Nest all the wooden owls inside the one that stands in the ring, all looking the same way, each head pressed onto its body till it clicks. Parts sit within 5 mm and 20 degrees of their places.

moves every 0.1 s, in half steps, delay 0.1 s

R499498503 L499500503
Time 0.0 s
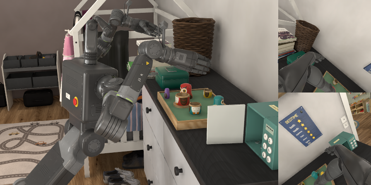C518 R555585604541538583587509452096t515488623i521606624m504606625r487607622l472604602e475628547 L522578746573546450446496416096t515512623i521394624m504394625r487393622l472396602e442607799

B500500496
B500500487
B500500473
B500500460
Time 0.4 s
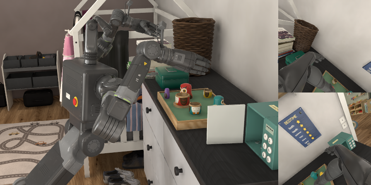C518 R553585601543538582586509450096t515488623i521606624m504606625r487607622l472604602e473628547 L524578744572546448444496417096t515512623i521394624m504394625r487393622l472396602e444607799

B500500448
B500500439
B500500431
R501498504 B500500426
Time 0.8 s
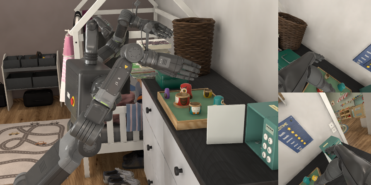C518 R540585583556538574577509437096t515488623i521606624m504606625r487607622l472604602e455628543 L535578729563546437431496428096t515512623i521394624m504394625r487393622l472396602e463607797

B500500423
B500500425
B500500426
B500500431
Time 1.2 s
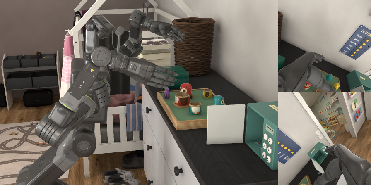C518 R518585562571538559561509421096t515488623i521606624m504606625r487607622l472604602e426628541 L545578705547546425417496445096t515512623i521394624m504394625r487393622l472396602e490607787

B500500437
B500500448
B500500459
B500500471
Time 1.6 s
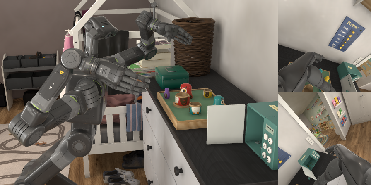C518 R498585549580538546546509412096t515488623i521606624m504606625r487607622l472604602e402628545 L550578685533546418408496460096t515512623i521394624m504394625r487393622l472396602e511607775

L503500503 B500500484
hold
hold
hold
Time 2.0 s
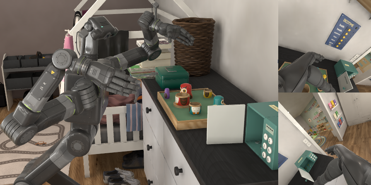C518 R493585546582538542542509410096t515488623i521606624m504606625r487607622l472604602e395628548 L550578680530546416407496464096t515512623i521394624m504394625r487393622l472396602e517607770

hold
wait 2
R501492502e491486505 L503502503
R499486503e482474510
R499480504e480470509 Le492494507
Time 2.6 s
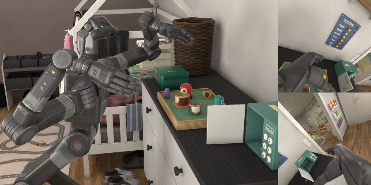C518 R493584546582538543543509410096t515488623i521606624m504606625r487607622l472604602e394627548 L550578680530546416407496464096t515512623i521394624m504394625r487393622l472396602e517607771

R499476504e484468508 Le490492508
R501472502e483462506 Le488490508
R501466502e483456506 Le487490511
R501462502e484452503 Le485486512
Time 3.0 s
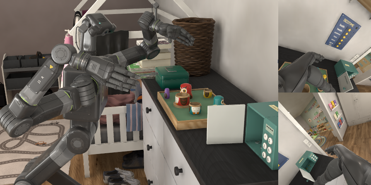C518 R492580546582538543543509410096t515488623i521606624m504606625r487607622l472604602e391620549 L550579680530546416407496464096t515512623i521394624m504394625r487393622l472396602e515606772

R501462504e484452503 Le485488512
R503456503e486448503 Le483484512
R503458503500500500500e490448501 L503504503e485486512
R503454501e492450501 Le484486510
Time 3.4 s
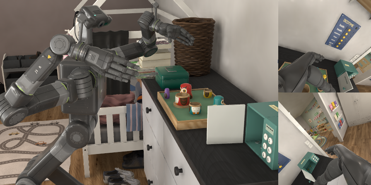C518 R492572547582538543543509410096t515488623i521606624m504606625r487607622l472604602e388609550 L550578680530546416407496464096t515512623i521394624m504394625r487393622l472396602e512603775

R503456503e492450501 Le484484510
R505458502e492450501 Le484484510
R505462502e490454501 Le484484510
R503460503e490450501 Le484482510
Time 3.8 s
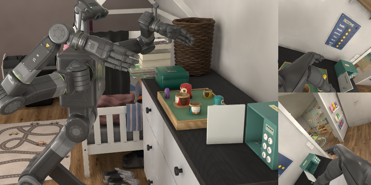C518 R492563546582538543543509410096t515488623i521606624m504606625r487607622l472604602e386598550 L550578680530546416407496464096t515512623i521394624m504394625r487393622l472396602e508600777

R503460503e489448504 L501500502e482480510
R504460501e487446505 Le482478510
R504464501e487450506 L503500503e482478510
R503466503e489456506 Le486480509
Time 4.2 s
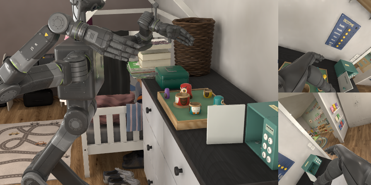C518 R493555546582537543543509410096t515488623i521606624m504606625r487607622l472604602e384588551 L550578680530546416407496464096t515512623i521394624m504394625r487393622l472396602e505596779

R503472503e493464505 Le491486505
R503476503e495470504 Le493490505
R503480501e495474504 Le495490504
R503486503e493482505
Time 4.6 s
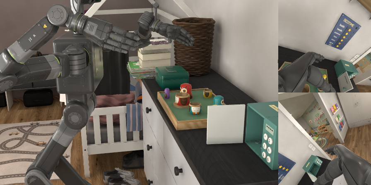C518 R493549546582538543543509410096t515488623i521606624m504606625r487607622l472604602e382580552 L550578680530546416407496464096t515512623i521394624m504394625r487393622l472396602e503592780

R503492503e497488503 L503498501
hold
hold
hold
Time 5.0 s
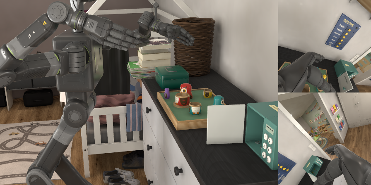C518 R493547547582538543543509410096t515488623i521606624m504606625r487607622l472604602e381577552 L550578680530546416407496464096t515512623i521394624m504394625r487393622l472396602e502591781

hold
Li499500500m500508500r500503501
Li497500500m500530494r500525500l501510505
Li495500500m501553474r501555484l504540505
Li495500500m502552453r502560458l507562484
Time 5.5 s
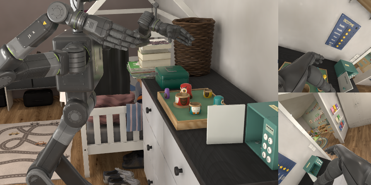C518 R493547546582538543543509410096t515488623i521606624m504606625r487607622l472604602e381577552 L550578680530546416407496464093t515512623i519394624m504414623r487408623l472401605e502591781

Lm502531456r502539446l506553457
Lm501510474r501514461l503526455
Ll500503472
Lr501500495l500500493
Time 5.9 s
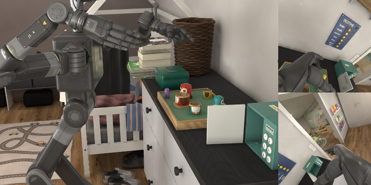C518 R493547546582538543543509410096t515488623i521606624m504606625r487607622l472604602e381577552 L550578680530546416407496464072t515512623i515395624m506456575r489460569l479462566e502591781

Ll501500498
Ll501500498
L501506508503502501500t500495502i500510502
L498522518505506502500t500490502i500516502
L492544532511512502500t500489501i500516501
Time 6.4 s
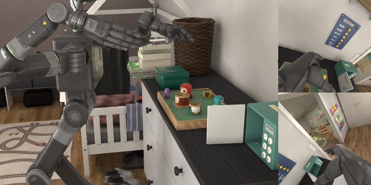C518 R493547546582538543543509410096t515488623i521606624m504606625r487607622l472604602e381577552 L550579680529547417407496465070t515512623i515397624m506456575r490460566l479461560e502591781

R503498503 L486570551518518504500t500488500i500511500
L482586563523524505500t500490500i500510500
L479596569527528505500t500489500i500505500
L479600567529528505500t500490500i500505500
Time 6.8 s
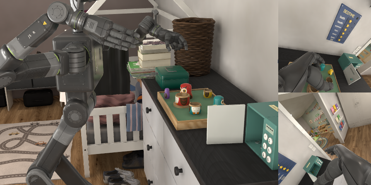C518 R493547546582537543543509410096t515488623i521606624m504606625r487607622l472604602e381577552 L547592689518557420403497476046t515497625i515415626m506456575r490460566l479461560e490594791

L481600566528528503500t500491500i500508500m500500499l500500499
L481602566528528501500t500501500i500501500
L480600564527528499500t500499500
L480600560527526497500i500497500
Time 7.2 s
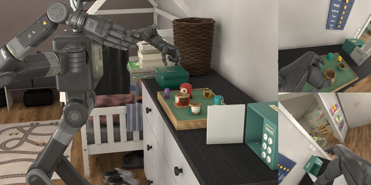C518 R493547547582537543543509410096t515488623i521606624m504606625r487607622l472604602e381577552 L541614704502572431400498495033t515487625i515422626m506456574r490460566l479461559e473594801

L483594555527524497500
L485578543522522497500
L490556527516516497500
L494534515508508499500
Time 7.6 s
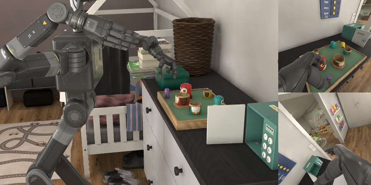C518 R493547547582538543543509410096t515488623i521606624m504606625r487607622l472604602e381577552 L537633715493584445401500513034t515487625i515419626m506456574r490460566l479461559e464592804

L499516504504504501500
hold
hold
L503498501
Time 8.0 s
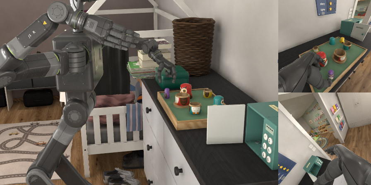C518 R493547547582538543543509410096t515488623i521606624m504606625r487607622l472604602e381577552 L536638717491586449401500517034t515487625i515419626m506456574r490460566l479461559e464593805

Lt500498500i500502500
L503508497t500495500i500505500
L504518492
L504528486t500495500i500505500
L503530484500498500500t500496500i500505500
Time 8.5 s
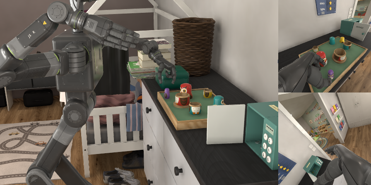C518 R493547547582538543543509410096t515488623i521606624m504606625r487607622l472604602e381577552 L536640716491586449401500517029t515484625i515423626m506456574r490460566l479461559e464594804

L501530485t500496500i500506500e511508496
L499528485t500496500i500506500
L501520489t500496500i500506500
L502514493t500495500i500506500
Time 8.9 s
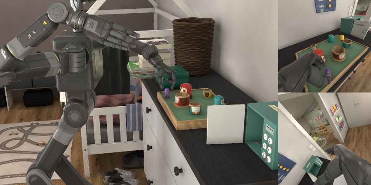C518 R493547547582538543543509410096t515488623i521606624m504606625r487607622l472604602e381577552 L536646713492586449401500516021t515479625i515429626m506456574r490460566l479461559e467596803

Lt500495500i500506500
L502502499t500495500i500506500
Lt499495500i500506500
Lt499495500
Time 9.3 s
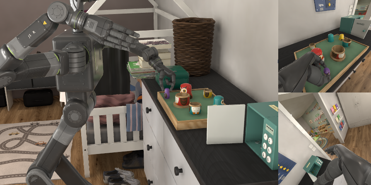C518 R493547547582538543543509410096t515488623i521606624m504606625r487607622l472604602e381577552 L536648712492586449401500516013t516474625i516436626m506456574r490460566l479461559e468597803

Lt500495499i501506498
Lt501490497i502511496m500500497r500500497l500499498
Lt501485495i502516494l501500497
Li502514495m500500497l501499497
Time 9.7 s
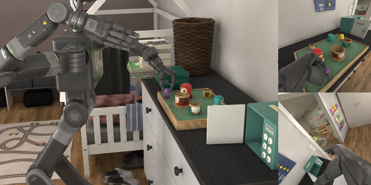C518 R493547547582538543543509410096t515488623i521606624m504606625r487607622l472604602e381577552 L536648712492586449401500516011t515473625i516438626m506456573r490460565l479461559e468597803

Lt502484495i502515495m500500497r500500497l501499498
L504498501m500500497l500500498
Lm500500497r499500497l500500498
hold
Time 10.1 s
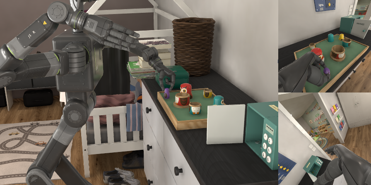C518 R493547547582538543543509410096t515488623i521606624m504606625r487607622l472604602e381577552 L536648712491586449401500516010t515472624i516438625m506456569r491460561l479460555e468597803

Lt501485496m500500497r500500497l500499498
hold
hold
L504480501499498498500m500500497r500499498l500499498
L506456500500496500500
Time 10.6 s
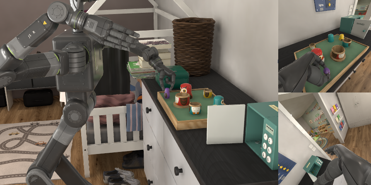C518 R493547547582538543543509410096t515488623i521606624m504606625r487607622l472604602e381577552 L536648712492586449401500516010t516472624i516438625m506456566r490460558l479459553e468597802

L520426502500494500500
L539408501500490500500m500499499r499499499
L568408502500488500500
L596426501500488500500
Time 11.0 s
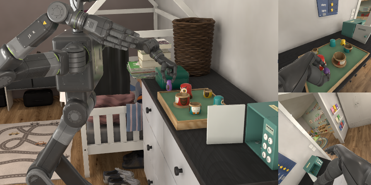C518 R493547547582537543543509410096t515488623i521606624m504606625r487607622l472604602e381577552 L540634712495586449401501512010t516472624i516438625m506456563r490459556l478459551e470595802

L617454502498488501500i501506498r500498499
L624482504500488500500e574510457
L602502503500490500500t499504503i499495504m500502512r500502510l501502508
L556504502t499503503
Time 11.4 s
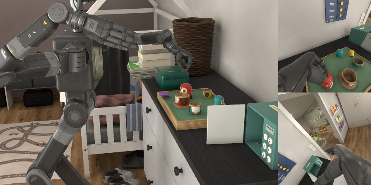C518 R493547547582538543543509410096t515488623i521606624m504606625r487607622l472604602e381577552 L562624712499586448400500503000t516461622i517450622m506455563r490457556l478459551e485597795

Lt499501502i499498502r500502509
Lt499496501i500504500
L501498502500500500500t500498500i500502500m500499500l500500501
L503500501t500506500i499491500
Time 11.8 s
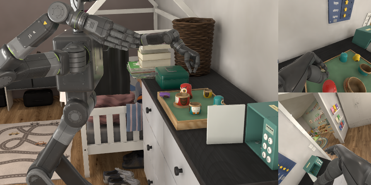C518 R493547547582538543543509410096t515488623i521606624m504606625r487607622l472604602e381577552 L569624712500586448400500501000t515463624i516446626m506457575r490460566l479461559e489597792

Lt500513500i499485500
Lt500517500i499479500
Lt500519500i499480499
Lt500514500i499485500
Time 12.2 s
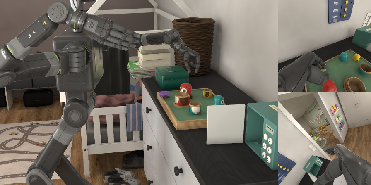C518 R493547547582538543543509410096t515488623i521606624m504606625r487607622l472604602e381577552 L569624712500586448400500501012t515473625i515434626m506456574r490460566l479461560e489597792

Lt500509500
Li500497500
hold
hold
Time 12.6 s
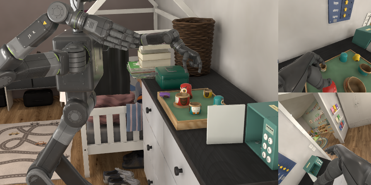C518 R493547547582538543543509410096t515488623i521606624m504606625r487607622l472604602e381577552 L569624712500586448400500501034t515487625i515420626m506456574r490460566l479461560e489597792

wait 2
L494502500506510500500
L481506500515522499500
L465514497525538498500
L452518496533550493500
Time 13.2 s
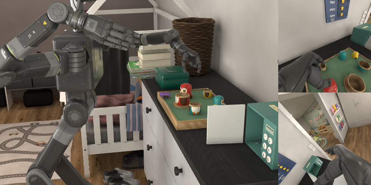C518 R493547547582538543543509410096t515488623i521606624m504606625r487607622l472604602e381577552 L567625712496588453400500508034t515487625i515420626m506456574r490460566l479461560e489597792

L444520496538558489500
L440522498539562484500
L437526496538564481500
L437526496536562477500
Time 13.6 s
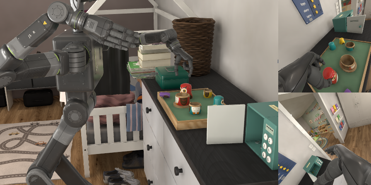C518 R493547547582538543543509410096t515488623i521606624m504606625r487607622l472604602e381577552 L555629713490598480411501547034t515487625i515420626m506456574r490460566l479461560e488596793

L435526497533562472500
L434528500529564469500
L432530500524564466500
L433528502519562464500
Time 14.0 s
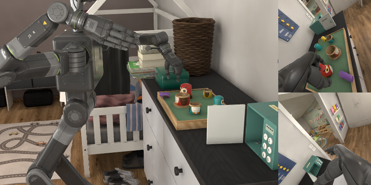C518 R493547546582538543543509410096t515488623i521606624m504606625r487607622l472604602e381577552 L542635713508600505441500581034t515487625i515420626m506456574r490460566l479461560e483596796

L434530504514562461500
L434532504512562460500
L440534504508558461500
L451530504503552465500
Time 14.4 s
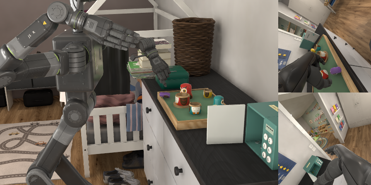C518 R493547547582537543543509410096t515488623i521606624m504606625r487607622l472604602e381577552 L529641714539592507483500598034t515487625i515420626m506456574r490460566l479461560e471594802

L466526505500538475500
L482520504499526484500
L494510502
hold
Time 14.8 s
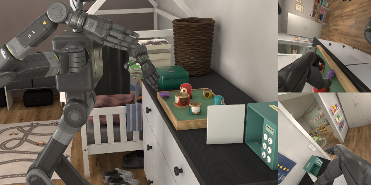C518 R493547547582537543543509410096t515488623i521606624m504606625r487607622l472604602e381577552 L521646714557582493512500599034t515487625i515420626m506456574r490460566l479461560e460591806

L503500501
hold
hold
L508508499t500494500i500505500
L515516499500502500500
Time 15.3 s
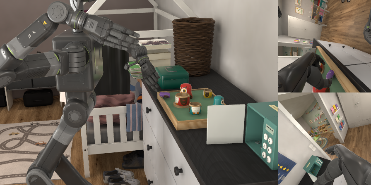C518 R493547547582538543543509410096t515488623i521606624m504606625r487607622l472604602e381577552 L521647714557582492513500599034t515487625i515420626m506456574r490460566l479461560e460591806

L520524497t500494500i500505500
L523526498t500495500i500506500
L523526498t500495500i500506500
L519524500t500496500i500506500
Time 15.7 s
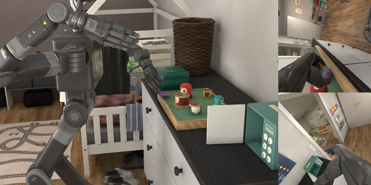C518 R493547547582538543543509410096t515488623i521606624m504606625r487607622l472604602e381577552 L525652713557582492514500599023t515480625i515427626m506456574r490460566l479461560e463594805

L515518499t500495500i500506500
L508510499t500495500i500506500
L506504500t500495500i500506500
Lt500494500i500506500
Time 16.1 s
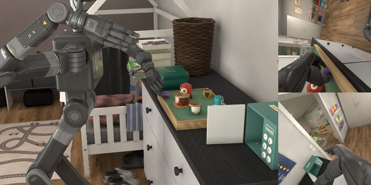C518 R493547547582538543543509410096t515488623i521606624m504606625r487607622l472604602e381577552 L527655713557582492514500599014t515474625i515434626m506456574r490460566l479461560e465596804

Lt500494500i501507500
Lt500497499i500504499
Lt500492497i501509497m500500499r500500498l500500499
Lt501487496i502513495m500500497r500500497l500500497
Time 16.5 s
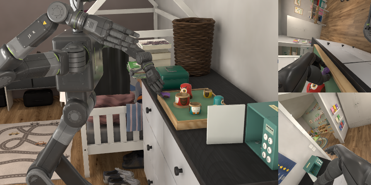C518 R493547547582537543543509410096t515488623i521606624m504606625r487607622l472604602e381577552 L527655713557582492514500599011t515472625i515437626m506456574r490460566l479461560e465596804

Lt501484495i502514495l501500497
L501496502i502514495m500500497r500500497
L501488502m500500497r500500497l501499498
L503484501499496504500m500500497l500500498e503488501
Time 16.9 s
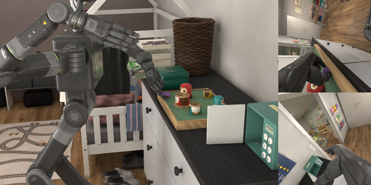C518 R493547547582538543543509410096t515488623i521606624m504606625r487607622l472604602e381577552 L527654713557582492514500599009t515471624i515438625m506456571r490460563l479461557e465596804

L504486499502490512500m500500497r500500497l500500498
L508486499502480525500m500500497l500500498
L512484498500470538500t502485496m500500497r500499497l500499498
L515480501499462547500
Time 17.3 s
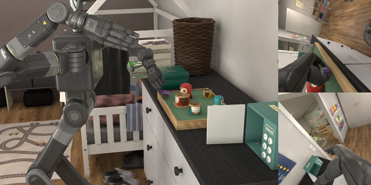C518 R493547547582537543543509410096t515488623i521606624m504606625r487607622l472604602e381577552 L528652713547588498504500600009t515471624i515438625m507456567r490460560l479460554e468595803

L516478503496458550500m500500497r500499498l500499498
L517480507492456551500
L520484508488456551500
L521486512484456550500m500499498r500499499l500499499
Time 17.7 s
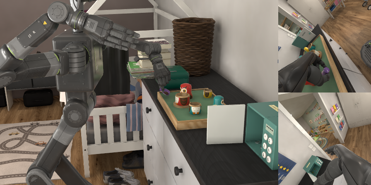C518 R493547547582538543543509410096t515488623i521606624m504606625r487607622l472604602e381577552 L529648714512599503474500596009t515471624i515438625m507456564r490459557l478459552e475596800

L524486513480456547500
L522490516476456546500
L522492516473458543500r499499499
L521496518469458540500
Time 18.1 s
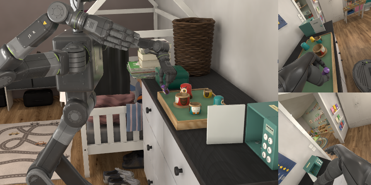C518 R493547547582538543543509410096t515488623i521606624m504606625r487607622l472604602e381577552 L532646716478597486445500583010t515471624i515438625m507455562r490458557l478458551e477597799

L521498518467456539500
L519502519464458536500
L516506516464460530500
L513510512472468522500
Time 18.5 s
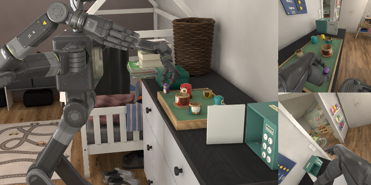C518 R493547547582538543543509410096t515488623i521606624m504606625r487607622l472604602e381577552 L535645718463581455422499563010t515471624i515438625m507455562r490458556l478458551e473598800

L507510508480478515500
L504508505488488508500
L503504501494494502500
L502500499498498501500
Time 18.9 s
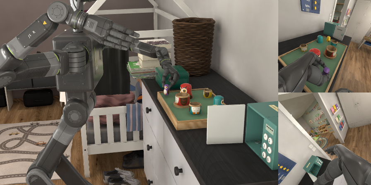C518 R493547547582538543543509410096t515488623i521606624m504606625r487607622l472604602e381577552 L536646719463571440414499551010t515471624i515438625m507455562r490458556l478458551e470599802

hold
hold
L502504499
L502510499499500503500
L502512499
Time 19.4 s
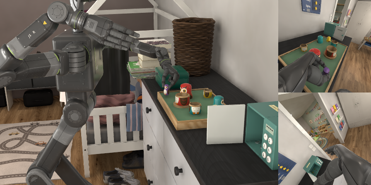C518 R493547547582538543543509410096t515488623i521606624m504606625r487607622l472604602e381577552 L536646719463570439414499551010t515471624i515438625m507455562r490458556l478458551e469599802

L503512501
L503512501e504498499
L503510501
hold
